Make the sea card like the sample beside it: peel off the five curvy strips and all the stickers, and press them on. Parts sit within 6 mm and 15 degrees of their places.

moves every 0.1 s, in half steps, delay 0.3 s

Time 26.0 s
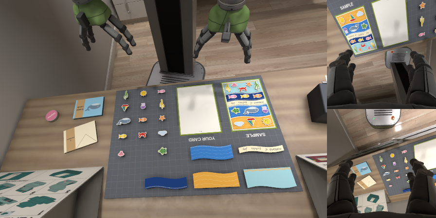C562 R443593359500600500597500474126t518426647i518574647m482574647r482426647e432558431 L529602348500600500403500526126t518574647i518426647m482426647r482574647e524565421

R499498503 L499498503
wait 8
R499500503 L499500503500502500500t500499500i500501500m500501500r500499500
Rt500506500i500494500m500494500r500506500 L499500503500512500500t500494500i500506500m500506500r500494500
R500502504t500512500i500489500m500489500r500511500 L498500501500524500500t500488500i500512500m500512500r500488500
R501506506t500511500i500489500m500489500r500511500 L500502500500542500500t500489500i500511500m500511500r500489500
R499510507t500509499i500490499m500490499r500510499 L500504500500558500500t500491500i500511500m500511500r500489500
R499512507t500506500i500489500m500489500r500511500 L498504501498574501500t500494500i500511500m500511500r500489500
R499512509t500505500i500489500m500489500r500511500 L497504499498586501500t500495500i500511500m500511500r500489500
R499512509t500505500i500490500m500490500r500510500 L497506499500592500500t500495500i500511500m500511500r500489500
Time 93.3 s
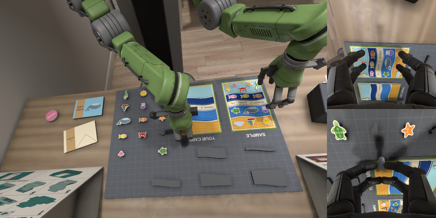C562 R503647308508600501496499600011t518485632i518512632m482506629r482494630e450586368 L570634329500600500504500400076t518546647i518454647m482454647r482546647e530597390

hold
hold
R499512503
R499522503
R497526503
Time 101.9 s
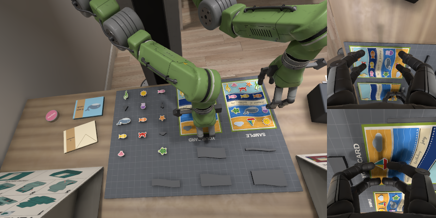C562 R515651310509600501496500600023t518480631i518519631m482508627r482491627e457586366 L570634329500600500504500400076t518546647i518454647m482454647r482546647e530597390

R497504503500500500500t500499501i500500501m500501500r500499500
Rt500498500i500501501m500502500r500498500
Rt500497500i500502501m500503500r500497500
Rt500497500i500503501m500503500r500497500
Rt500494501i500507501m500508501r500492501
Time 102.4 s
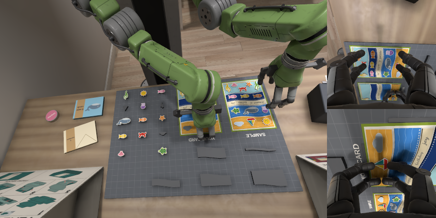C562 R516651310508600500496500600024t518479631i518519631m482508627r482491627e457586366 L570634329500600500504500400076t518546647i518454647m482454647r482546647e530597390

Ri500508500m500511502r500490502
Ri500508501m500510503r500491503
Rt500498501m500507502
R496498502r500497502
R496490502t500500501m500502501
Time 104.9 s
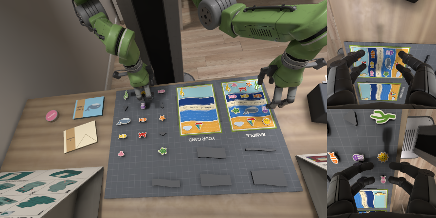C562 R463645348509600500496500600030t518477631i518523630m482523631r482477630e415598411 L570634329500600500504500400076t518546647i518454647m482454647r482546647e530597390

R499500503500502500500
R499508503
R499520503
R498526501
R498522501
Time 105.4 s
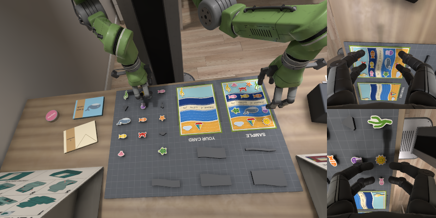C562 R462645349509600500497500600030t518477631i518523630m482523631r482477630e415598412 L570634329500600500504500400076t518546647i518454647m482454647r482546647e530597390

R498512501
R499504503
hold
Rm500499500
Rt500506500i500494500m500494500r500506500
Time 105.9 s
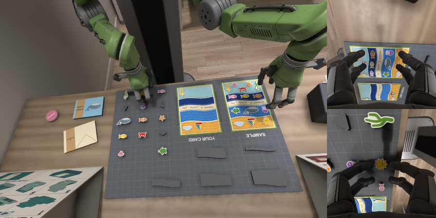C562 R462650349509600500497500600030t518477631i518523630m482523631r482477630e415600412 L570634329500600500504500400076t518546647i518454647m482454647r482546647e530597390

Rt500512500i500489500m500488500r500512500
Ri500488500m500489500r500512500
Rt500499498i500500499m500500499r500499499
Rt500500496i500496496m500501498r500498498
R500504504t500501496m500501498r500498498
R499496503t500507498i500493497m500495498r500505498
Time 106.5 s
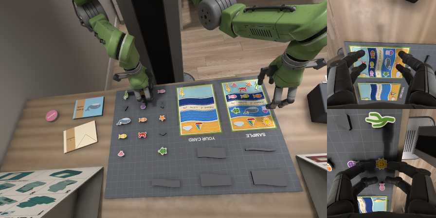C562 R462649348509600500497500600022t518481633i518519632m482513631r482487631e415600412 L570634329500600500504500400076t518546647i518454647m482454647r482546647e530597390

R498490501t500507498i500492497m500494498r500506498
R506484498t500508498i500491497m500494498r500506498
R516478491t500507497i500489496
R533478481i500489495
R549486473
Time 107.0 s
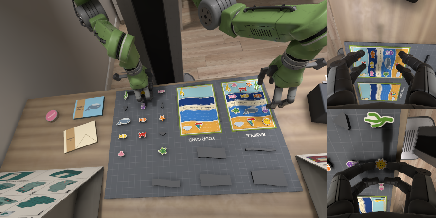C562 R462649349509600500497500600022t518481631i518519631m482511628r482488628e415600411 L570634329500600500504500400076t518546647i518454647m482454647r482546647e530597390

R566492461
R578496454
R587496448
R588498447
R588498447
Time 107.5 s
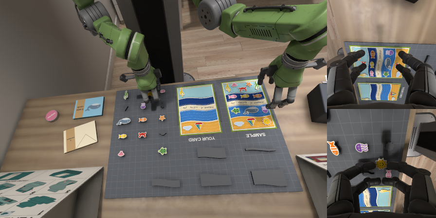C562 R474645341508600500497500600022t519481632i518519631m482508627r482491627e425599399 L570634329500600500504500400076t518546647i518454647m482454647r482546647e530597390

R587498450
R587498450
R587498448
R587498448
R587502448
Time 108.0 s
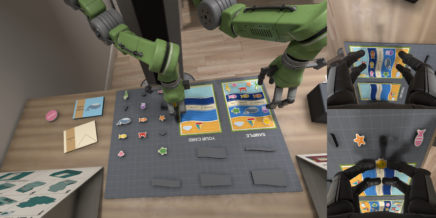C562 R498645327508600501497499600022t519481632i518519631m482508627r482491627e443594381 L570634329500600500504500400076t518546647i518454647m482454647r482546647e530597390

R581504450
R572506459
R554504468
R536504478
R519502488
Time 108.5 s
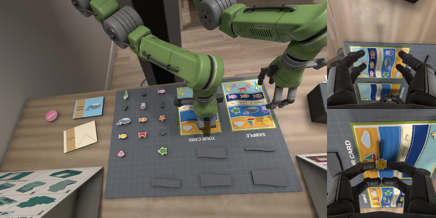C562 R520646314508600501497499600022t519481632i518519631m482508627r482491627e461583366 L570634329500600500504500400076t518546647i518454647m482454647r482546647e530597390

hold
R498500501
hold
hold
R496506502
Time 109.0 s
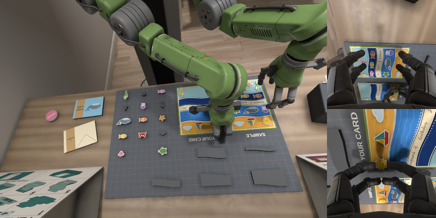C562 R528647310508600501497500600022t519481632i518519631m482508627r482491627e466579362 L570634329500600500504500400076t518546647i518454647m482454647r482546647e530597390

R496516502500498500500
R496522502
R498524501
R496518502
hold
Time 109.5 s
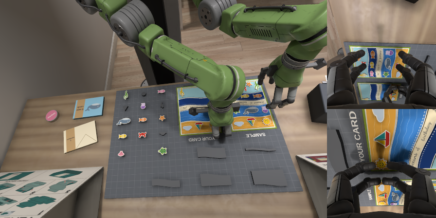C562 R528650309509600501496500600022t519481632i518519631m482508627r482491627e466579362 L570634329500600500504500400076t518546647i518454647m482454647r482546647e530597390

R497508503t500503499i500494498
R497506503t500500501i500500501
R497504503t500499501i500501501m500501500r500499500
Rt500498500i500502500m500502500r500498500
Rt500497500i500503500m500503500r500497500
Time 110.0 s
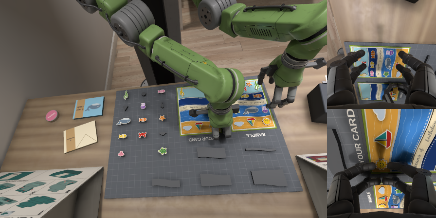C562 R528651309508600500496500600022t519481630i518520630m482508627r482491627e466579362 L570634329500600500504500400076t518546647i518454647m482454647r482546647e530597390

Rt500495500i500504500m500504500r500496500
Rt500494501i500507501m500511502r500491502
Rt500494502i500507502m500511503r500490503
Ri500506501r500492503
R496500502m500505502
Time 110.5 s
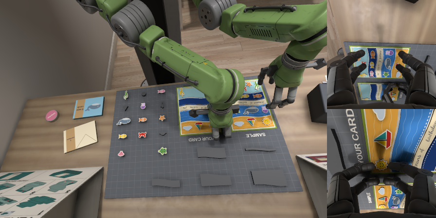C562 R528651309508600500496500600029t519478630i518523630m482513627r482486627e466579362 L570634329500600500504500400076t518546647i518454647m482454647r482546647e530597390

R496492502i500504501r500498501
R494484501
R485470495t500501500i500499500
R472466490t500504499i500496500
R456472484i500495500
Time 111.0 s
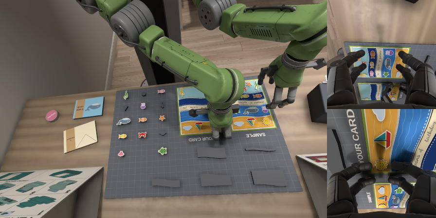C562 R527650309509600500496500600039t519473631i518529631m482522630r482478630e466579362 L570634329500600500504500400076t518546647i518454647m482454647r482546647e530597390

R440484476i500495500
R426492468t500501499i500498499m500497499r500503499
R417496463t500499500i500499500m500499500r500500501
R415498462t500500499i500498500m500498500r500501500
R414498461t500500501i500499501m500501501r500499501
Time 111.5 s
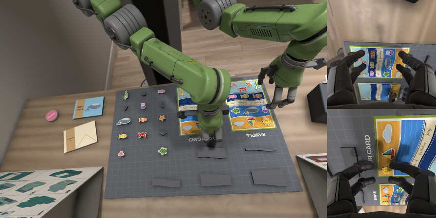C562 R515644303509600500496500600030t519477630i518523631m482522630r482478630e458582361 L570634329500600500504500400076t518546647i518454647m482454647r482546647e530597390

R414498461i500499500r500499500
R417500463
R426500468
R437500475e474496489
R455500482e481494491
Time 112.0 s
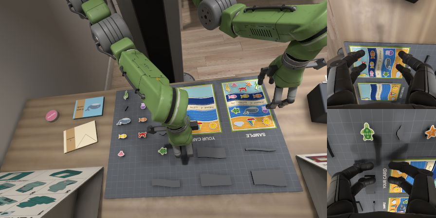C562 R493644293509600500496500600029t519477631i518522631m482522631r482478631e447585359 L570634329500600500504500400076t518546647i518454647m482454647r482546647e530597390

R471500488e489496494
R485498495500502500500e496498495
Re499498498
hold
hold
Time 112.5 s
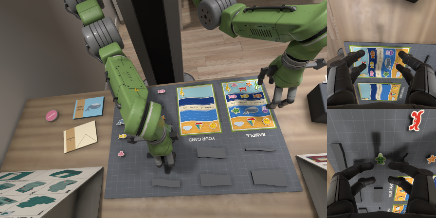C562 R483645288509600501496500600029t519477631i518522631m482522631r482478631e442584357 L570634329500600500504500400076t518546647i518454647m482454647r482546647e530596390

R499512503
R499526503
R499526503
R498516501
R498508501
R499502503498500501500
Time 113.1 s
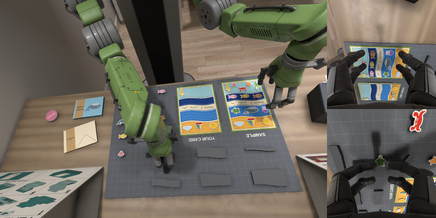C562 R483648288509600501497500600029t519477631i518522631m482522631r482478631e442585357 L570634329500600500504500400076t518546647i518454647m482454647r482546647e530596390

hold
Rt500503500i500497500m500497500r500503500
Rt500506500i500495500m500495500r500505500
Ri500495500m500495500r500505500
Rt500499500i500495500m500495500r500505500
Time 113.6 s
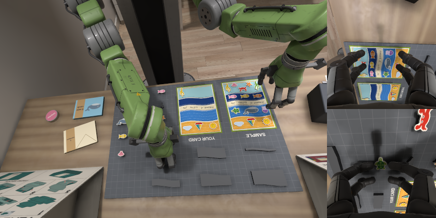C562 R483650288508600500497500600028t519477631i518522631m482522631r482478631e443586357 L570634329500600500504500400076t518546647i518454647m482454647r482546647e530596390

R497500503t500498499i500498500m500495500r500505500
Rt500501499i500498499m500498499r500502499
Rt500504498i500495497m500496497r500503497
Rr500502498
Rt500505498i500493497m500496498r500504498
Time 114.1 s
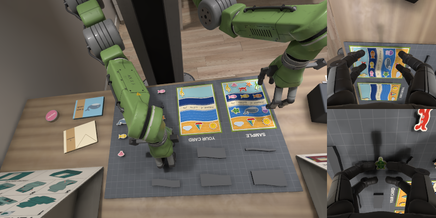C562 R483650288508600500497500600021t519479631i518517631m482514631r482485631e443586357 L570634329500600500504500400076t518546647i518454647m482454647r482546647e530596390

R498494501t500505498i500492497m500497499
R499486503t500506498i500491496m500497499r500504499
R505478511t500507497i500490496m500496499r500504499
R512476523
R522482541
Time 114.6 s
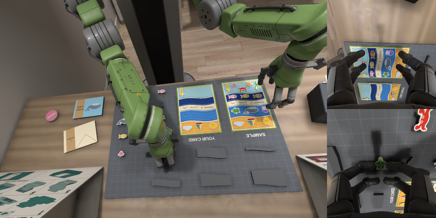C562 R483649288508600500497500600021t519480631i518517631m482510628r482489628e443586357 L570634329500600500504500400076t518546647i518454647m482454647r482546647e530596390

R531488552
R541494565
R547496576
R550500581
R547504580
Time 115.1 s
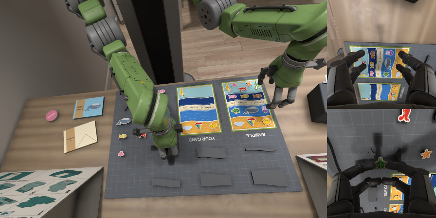C562 R488645297508600500497501600020t519481631i518517631m482507627r482492627e444588365 L570634329500600500504500400076t518546647i518454647m482454647r482546647e530596390

R543506571
R536508559
R525506544
R515504531
R507500517
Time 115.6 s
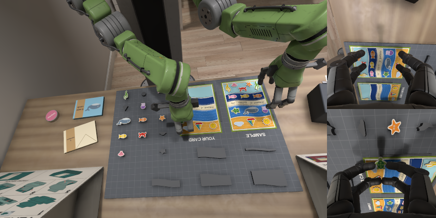C562 R501646316508600500497501600020t519481631i518517631m482507627r482492627e446593375 L570634329500600500504500400076t518546647i518454647m482454647r482546647e530596390

hold
hold
R498500501
R498502501
R498510501
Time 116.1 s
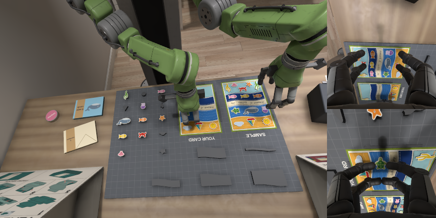C562 R504647322508600500497500600020t519481631i518517631m482507627r482492627e446594377 L570634329500600500504500400076t518546647i518454647m482454647r482546647e530596390

R496518502
R497524503
R499522503
R499512503
R499510503t500505498i500491497
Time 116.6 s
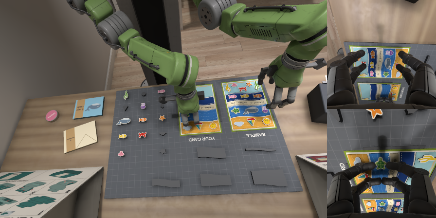C562 R504651322508600500497500600020t519481631i518517631m482507627r482492627e446595378 L570634329500600500504500400076t518546647i518454647m482454647r482546647e530596390

R499508503t500502499i500497499
R499504503t500499500i500500501m500501500r500499500
Ri500501500m500502500r500498500
Rt500498501i500502501m500503500r500497500
Rt500497501i500503501m500503500r500497500
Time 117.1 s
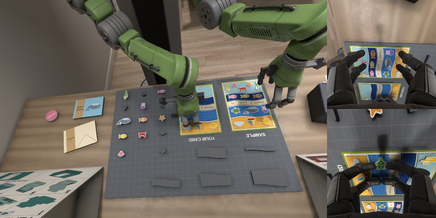C562 R504651322508600500497500600021t519481630i518518630m482507627r482492627e446595377 L570634329500600500504500400076t518546647i518454647m482454647r482546647e530596390

Rt500493501i500507501m500508501r500492501
Ri500508501m500510502r500490502
Ri500508501m500510503r500491503
Ri500506501
R496496502t500499501i500505501
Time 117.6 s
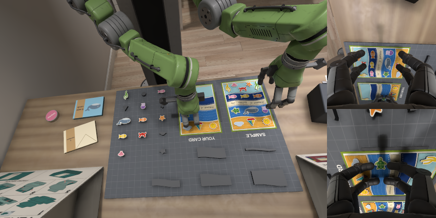C562 R504651322508600500497500600029t519476630i518521630m482515628r482484628e446595378 L570634329500600500504500400076t518546647i518454647m482454647r482546647e530596390

R496488502r500498501
R487476501t500501501
R474466500t500504500i500500501r500500501
R454470500t500505500i500495500
R434478498r500501500
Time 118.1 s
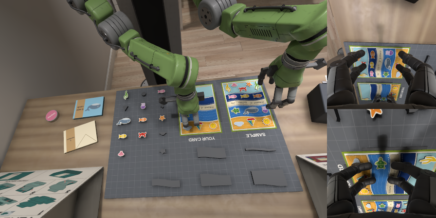C562 R503649321508600500497500600037t519474631i518527631m482521630r482479631e446595378 L570634329500600500504500400076t518546647i518454647m482454647r482546647e530596390

R414490497i500494499
R396496496t500501499i500498498m500497499r500503498
R388498498t500499500i500499500m500500501r500500499
R387498496t500499500i500499500r500499500
R387500496i500499501m500501501
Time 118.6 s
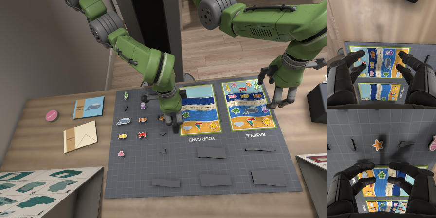C562 R485645321509600500497501600026t519479631i518522630m482521630r482480631e435596383 L570634329500600500504500400076t518546647i518454647m482454647r482546647e530596390

R389502495
R396502496
R410500497t500501500
R431500497
R452500499
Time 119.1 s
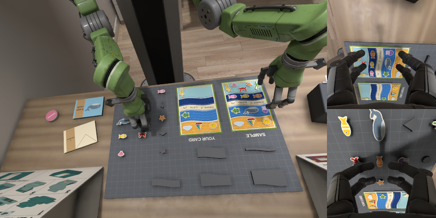C562 R457645319509600500497500600027t519478631i518521631m482521631r482479630e424597390 L570634329500600500504500400076t518546647i518454647m482454647r482546647e530596390

R472502501
R489500500
hold
hold
R501512502
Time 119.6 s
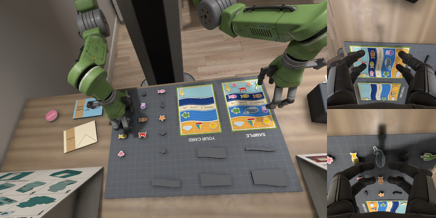C562 R446645319509600500497500600026t519479631i518521631m482521631r482479630e421597392 L570634329500600500504500400076t518546647i518454647m482454647r482546647e530596390

R501524502
R498526501
R498518501
hold
R499502503
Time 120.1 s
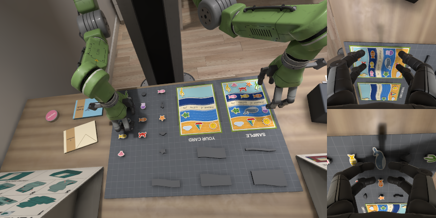C562 R446649318508600500497500600026t519479631i518521631m482521631r482479630e421599392 L570634329500600500504500400076t518546647i518454647m482454647r482546647e530596390

hold
Rt500505500i500495500m500494500r500505500e501486497
hold
Ri500495500r500505500
Rt500499499i500495500m500495499r500505500
Rt500498499i500499500r500505500
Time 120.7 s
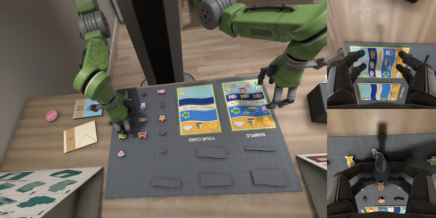C562 R446650319508600500496500600022t519481631i518519631m482518631r482481631e421598392 L570634329500600500504500400076t518546647i518454647m482454647r482546647e530596390

Rt500502498i500497498m500497498r500502499
Rt500505498i500494497m500495497r500503497
Rt500506498i500493497m500495497r500504497
R498496501t500506498i500492497m500495498r500504498
R498490501t500507498i500491496m500496499r500504499
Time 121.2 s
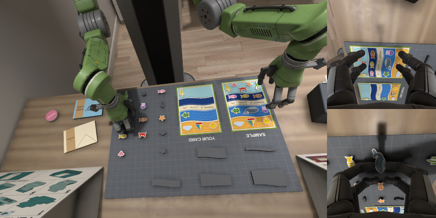C562 R446650319508600500496500600018t519481630i518515630m482512630r482487630e421598392 L570634329500600500504500400076t518546647i518454647m482454647r482546647e530596390

R507484501t500508497i500489495m500496499r500504499
R520478502
R541478504
R562484504
R582492504
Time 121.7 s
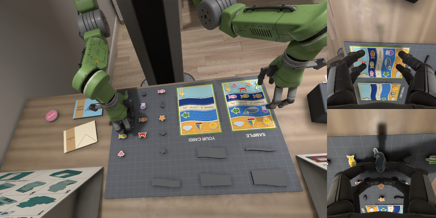C562 R447648319508600500497500600017t519482632i518516631m482506627r482492627e422597392 L570634329500600500504500400076t518546647i518454647m482454647r482546647e530596390

R600496505
R611498505
R613500506
R615498505
R616498507
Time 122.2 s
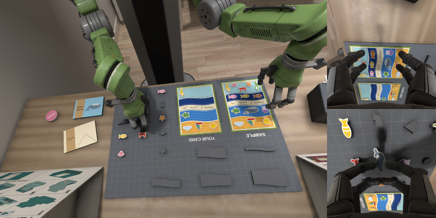C562 R467645319508600500497500600017t519482632i518515631m482506627r482492627e429597386 L570634329500600500504500400076t518546647i518454647m482454647r482546647e530596390

R613498506
R612502507
R606504505
R593506504
R571504504
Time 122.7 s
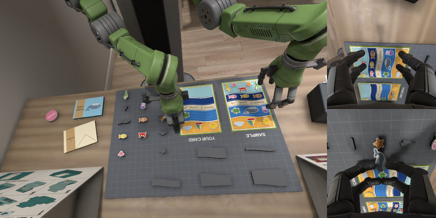C562 R498645320507600500497500600017t519482632i518515631m482506627r482492627e445594377 L570634329500600500504500400076t518546647i518454647m482454647r482546647e530596390

R549504503
R527502502
R509500501
hold
R498498501
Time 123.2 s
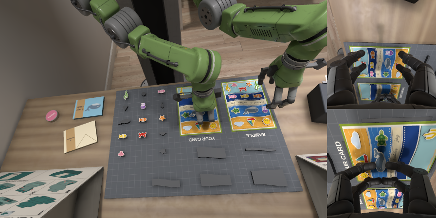C562 R518647321508600500496500600017t519482632i518515631m482506627r482492627e456589373 L570634329500600500504500400076t518546647i518454647m482454647r482546647e530596390

hold
R499504503500496500500
R497516503500486500500
R495522504500484500500
R495524504
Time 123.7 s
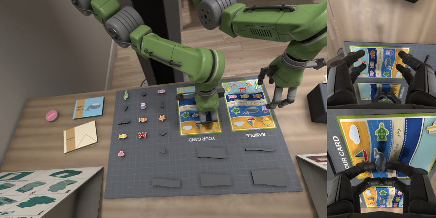C562 R519647321508600500496500600017t519482632i518515631m482506627r482492627e456590373 L570634329500600500504500400076t518546647i518454647m482454647r482546647e530596390

R497518503
hold
Rt500504498i500494498m500499499r500501499
R499506503t500500501i500500501m500499500r500501500
Rt500499500i500501500m500501500r500499500
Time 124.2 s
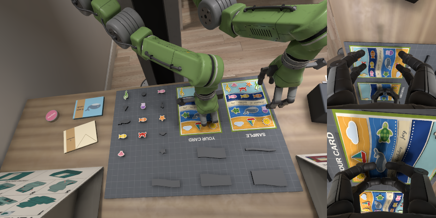C562 R518651321508600500489501599017t519482631i518516631m482506627r482492627e456590373 L570634329500600500504500400076t518546647i518454647m482454647r482546647e530596390

Rt500498500i500502500m500502500r500498500
R497504503t500497500i500503500m500503500r500497500
Rt500496501i500504501m500503500r500497500
Rt500493501i500507501m500511501r500491501
Rt500494502i500507501m500511502r500491502
